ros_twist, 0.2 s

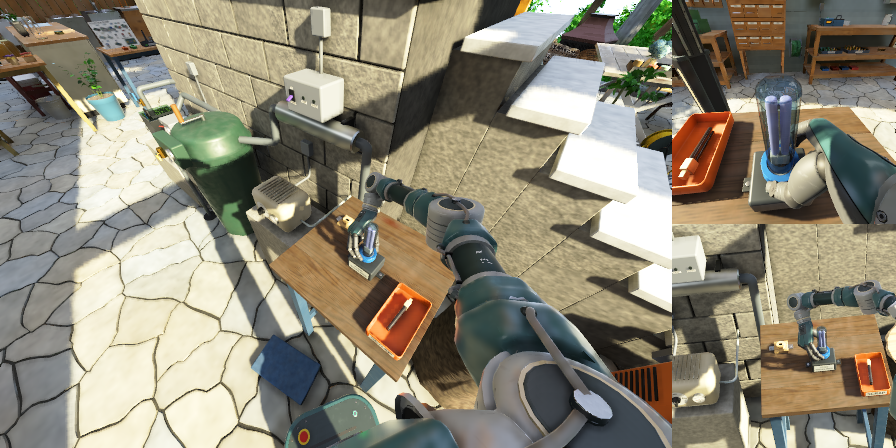R 487 -259 77, -58 -7 -81, -14 99 1, 48, tips 17 15 124, 25 77 125, 7 78 125, -10 43 56, -22 41 51. Base. Camera 128 -30 688, 63 -21 -75, -32 -95 0

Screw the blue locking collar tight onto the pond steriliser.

twist: {linear: {x: -0.002, y: -0.007, z: 0.005}, angular: {x: -0.02, y: 0.01, z: -1.48}}
gripper: {position: 0.033}
thumb: {thumb_x: 0.000, thumb_y: 0.000, thumb_z: 0.000}
index: {index_x: 0.000, index_y: 0.000, index_z: 0.000}
middle: {middle_x: 0.000, middle_y: 0.000, middle_z: 0.000}
ring: {ring_x: 0.000, ring_y: 0.000, ring_z: 0.000}
little: {little_x: 0.000, little_y: 0.000, little_z: 0.000}
cmd_vel: {linear: {x: 0.000, y: 0.000}, angular: {z: 0.00}}
